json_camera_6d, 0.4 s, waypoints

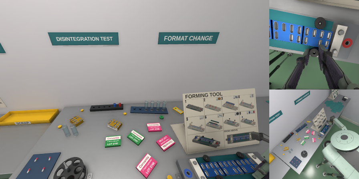R 479 319 400, 0 87 49, 97 -12 23, 24. Base. Camera 540, 0 -87 -49
{"arm": {"position": [0.479, 0.319, 0.400], "rotation": [-0.260, -0.473, 0.842, 0.966, -0.124, 0.228], "gripper": 0.024}, "base": [0.000, 0.000, 0.000]}

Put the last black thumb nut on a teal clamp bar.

{"arm": {"position": [0.479, 0.318, 0.401], "rotation": [0.627, -0.381, 0.680, 0.779, 0.310, -0.545], "gripper": 0.021}, "base": [0.000, 0.000, 0.000]}
